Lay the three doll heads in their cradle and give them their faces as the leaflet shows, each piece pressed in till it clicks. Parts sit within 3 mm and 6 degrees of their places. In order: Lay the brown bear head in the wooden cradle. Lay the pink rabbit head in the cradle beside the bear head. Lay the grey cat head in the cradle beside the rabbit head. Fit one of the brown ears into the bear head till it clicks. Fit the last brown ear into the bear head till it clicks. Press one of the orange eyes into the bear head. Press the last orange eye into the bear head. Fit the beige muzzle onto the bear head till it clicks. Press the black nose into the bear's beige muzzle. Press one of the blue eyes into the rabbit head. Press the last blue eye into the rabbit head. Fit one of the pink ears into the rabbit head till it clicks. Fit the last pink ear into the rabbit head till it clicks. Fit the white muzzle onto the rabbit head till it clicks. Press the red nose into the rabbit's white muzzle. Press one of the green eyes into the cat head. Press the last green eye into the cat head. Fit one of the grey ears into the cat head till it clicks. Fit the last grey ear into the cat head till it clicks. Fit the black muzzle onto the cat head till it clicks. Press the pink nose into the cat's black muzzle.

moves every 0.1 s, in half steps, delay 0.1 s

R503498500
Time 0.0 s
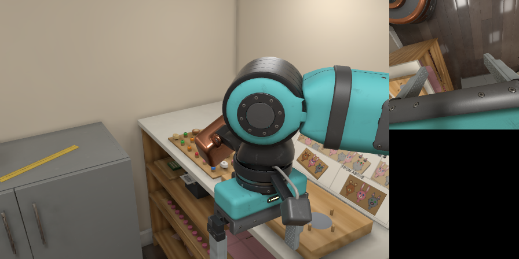C524 R520591346500600500411500454110

B500501499
B500505496
B501509491
B502514486
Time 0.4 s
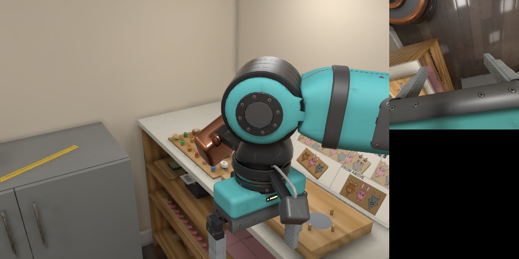C524 R519591347500600500411500455110

B502519482
B502524478
B503528474
B504532469
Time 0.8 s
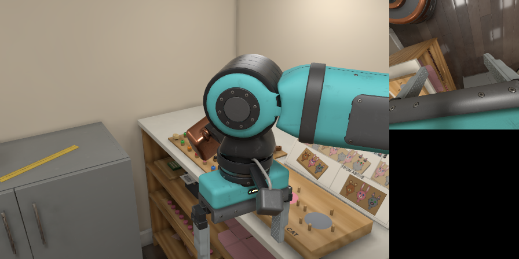C524 R514591352500600500408500461110

B505536465
B506540461
B506545458
B506548454
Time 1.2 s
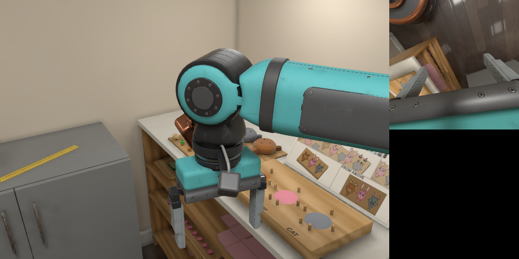C524 R506591363500600500404500472110

B507552450
B508555447
B508558445
B509561442
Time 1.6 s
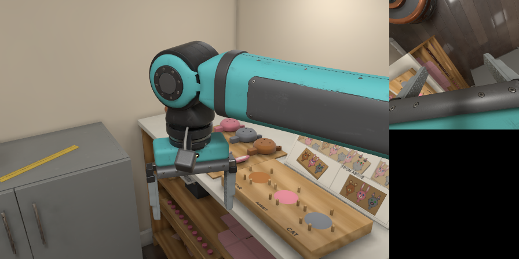C524 R496591379500600500401500487110

R503496497 B510564439
B510566436
B510568434
B511570433
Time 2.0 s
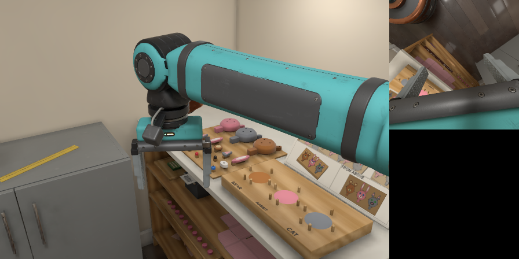C524 R488590400500600500400500506110

B511572432
B512573430
B512574429
B512574428
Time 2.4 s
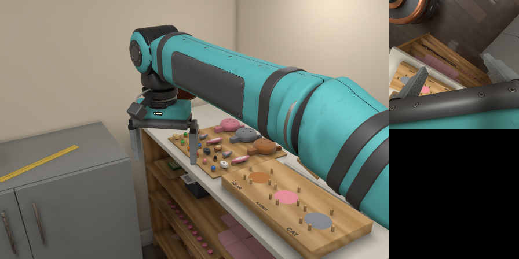C524 R483590425500600500404500527110

B512575428
B512575427
B512575428
B512575428
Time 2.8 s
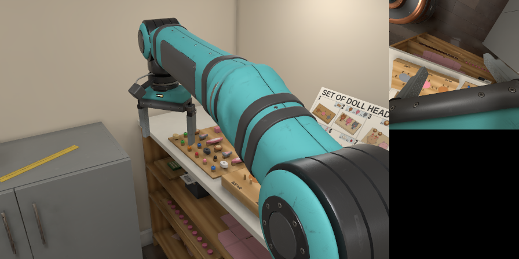C524 R485591451500600500412500547110

B512574429
B511573430
B511571431
B511570433
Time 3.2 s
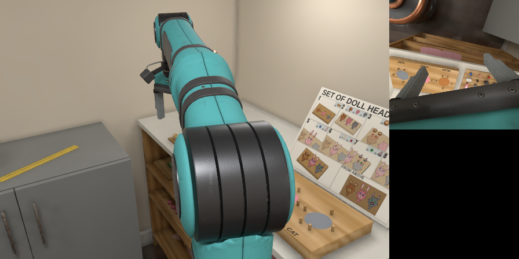C524 R491590475500600500424500565110

B511568435
B510566437
B509563439
B509561441
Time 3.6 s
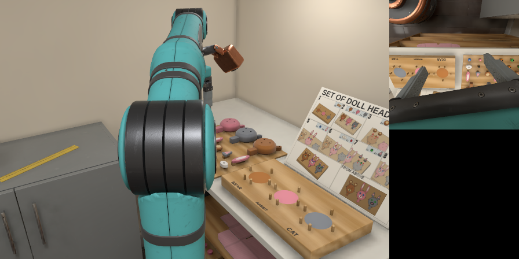C524 R501591495500600500437500578110

B509558444
B508555448
B507551451
B506548454
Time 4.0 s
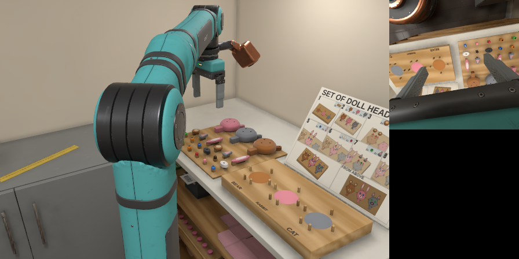C524 R513591511500600500450500587110

B506544457
B505540461
B505536466
B504532470
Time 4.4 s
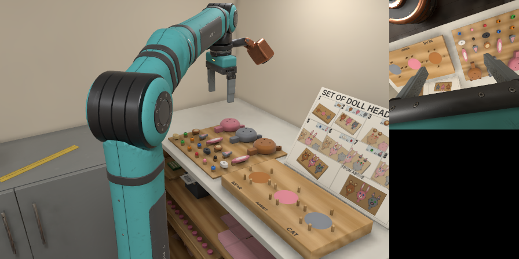C524 R522590521500600500461500592110

B503528474
B502523478
B502518482
B502514486
